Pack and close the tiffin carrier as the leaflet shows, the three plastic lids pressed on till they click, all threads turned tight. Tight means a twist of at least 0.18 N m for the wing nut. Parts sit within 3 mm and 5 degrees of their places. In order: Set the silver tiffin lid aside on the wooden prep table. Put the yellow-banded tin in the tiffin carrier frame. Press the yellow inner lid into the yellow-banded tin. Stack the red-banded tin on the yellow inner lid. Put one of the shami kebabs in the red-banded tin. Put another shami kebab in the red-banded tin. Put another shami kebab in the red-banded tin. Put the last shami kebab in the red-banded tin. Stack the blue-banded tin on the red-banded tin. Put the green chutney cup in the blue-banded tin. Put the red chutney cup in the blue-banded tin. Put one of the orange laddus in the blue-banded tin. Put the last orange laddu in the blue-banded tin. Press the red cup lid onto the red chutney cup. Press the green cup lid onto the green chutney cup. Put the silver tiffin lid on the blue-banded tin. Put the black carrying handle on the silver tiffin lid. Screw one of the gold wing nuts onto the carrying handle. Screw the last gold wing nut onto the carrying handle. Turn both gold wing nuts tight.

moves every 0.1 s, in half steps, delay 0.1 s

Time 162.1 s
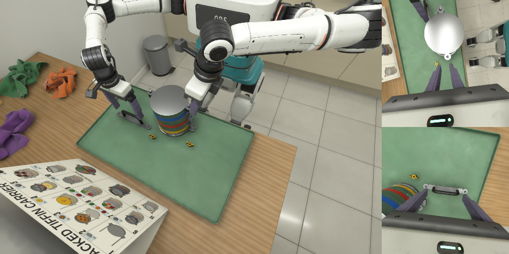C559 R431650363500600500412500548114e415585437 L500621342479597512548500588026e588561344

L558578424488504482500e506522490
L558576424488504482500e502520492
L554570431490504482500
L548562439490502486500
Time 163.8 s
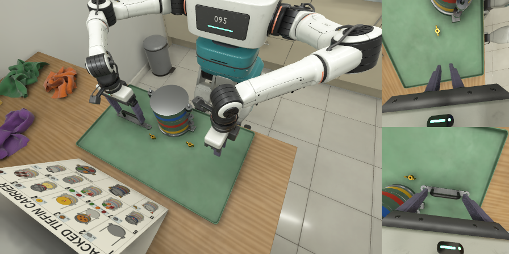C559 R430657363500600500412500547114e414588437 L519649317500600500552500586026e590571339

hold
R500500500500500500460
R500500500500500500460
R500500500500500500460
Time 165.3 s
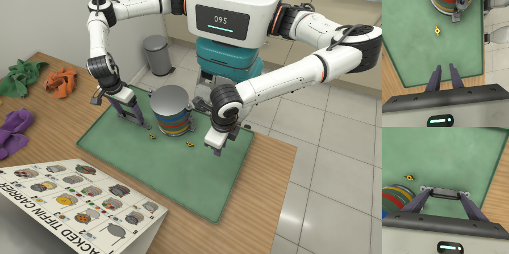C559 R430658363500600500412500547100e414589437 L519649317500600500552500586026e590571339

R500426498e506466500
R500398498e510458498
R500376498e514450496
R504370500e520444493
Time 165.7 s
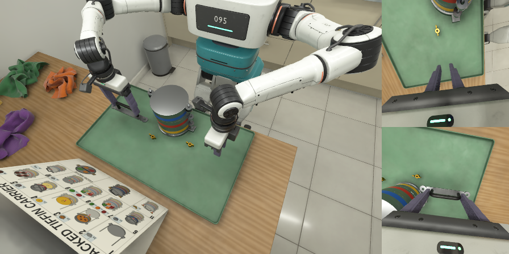C559 R430640363500600500412500547100e416582437 L519650317500600500552500586026e590571339

R520372499
R542384495
R578414492e539444479
R608448489e543446475
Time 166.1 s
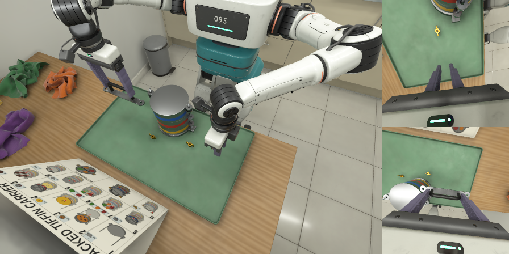C559 R437614362500600500412500547100e421570433 L519649317500600500552500586026e590571339

R626478489500502500500e543464469
R630498487e541480463
R620504489e541486461
R602504491e539488465
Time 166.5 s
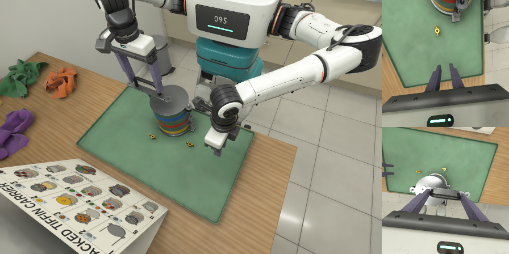C559 R464610360499600500412499548100e431561427 L519649317500600500552500586026e590571339

R566514494
R532520497
R510516498
hold
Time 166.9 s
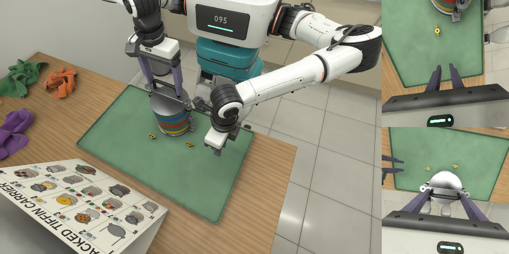C559 R476613359500600500412500548100e436560421 L519649317500600500552500586026e590571339

hold
hold
R498502500
R498506502
R498508502
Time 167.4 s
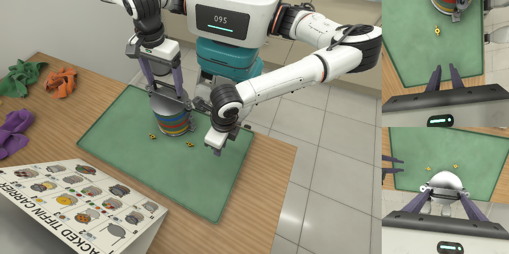C559 R476614359500600500412500548100e436561421 L519649317500600500552500586026e590571339

R500510500
R500510500
R500510500
R498510500
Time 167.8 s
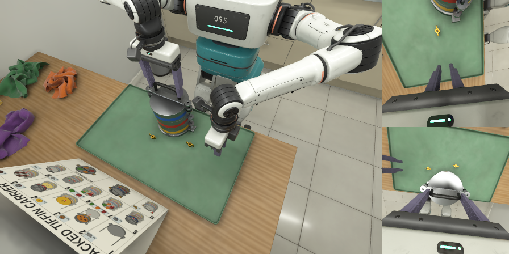C559 R476616359500600500412500548100e435562421 L519649317500600500552500586026e590571339

R500510500
R500510500
R500510500
R500510500
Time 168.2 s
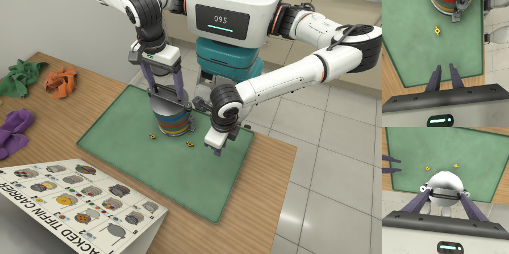C559 R476618359500600500412500548100e435563421 L519649317500600500552500586026e590571339

R500510500
R500510500500500500510
R500500500500500500509
hold
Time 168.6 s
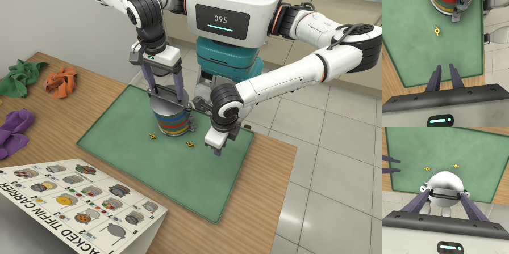C559 R476619359500600500412500548100e435563421 L519649318500600500552500586026e590571339

hold
hold
hold
hold
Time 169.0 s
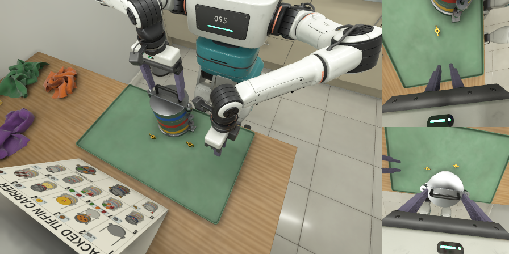C559 R476619359500600500412500547109e435563421 L519649317500600500552500586026e590571339

hold
R500484500
R500466500
R500446498500502500500
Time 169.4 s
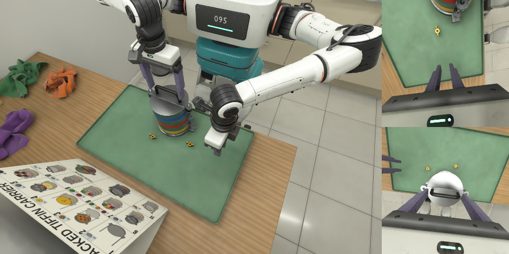C559 R476616359500600500412500548109e435563421 L519649317500600500552500586026e590571339

R496438496500506500460
R486460490502522498460
R474492481506540496460
R461518471508562494460
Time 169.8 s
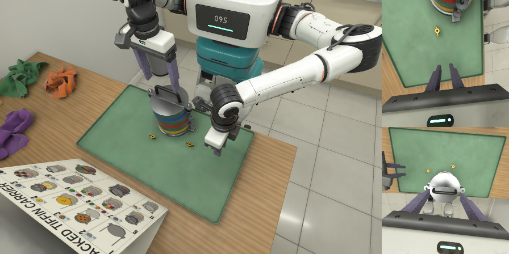C559 R475607358500600500416500554099e438559421 L519649317500600500552500586026e590571339

R451530461508580492460e502514488
R445536457506590490460
R447536455504592490460
R447536455502588490480
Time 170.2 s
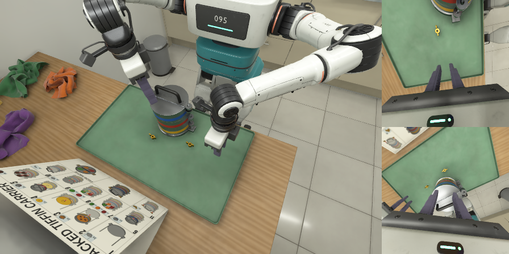C559 R463613349509599504466499594035e439562418 L519649317500600500552500586026e590571339

R453536457500578490500
R467544469498556494500
R480558483498532498500
R492572494498514500500
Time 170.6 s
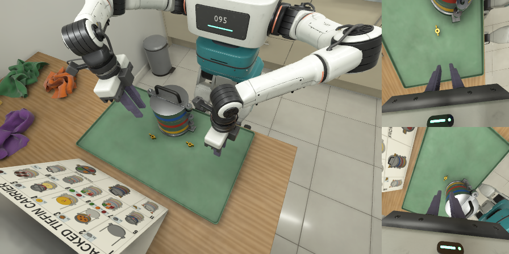C559 R455622341516599498515499599026e437568416 L519649317500600500552500586026e590571339

R498582498e480528505
R500586500e482530504
R500586500e484534500
R500586500e486536500
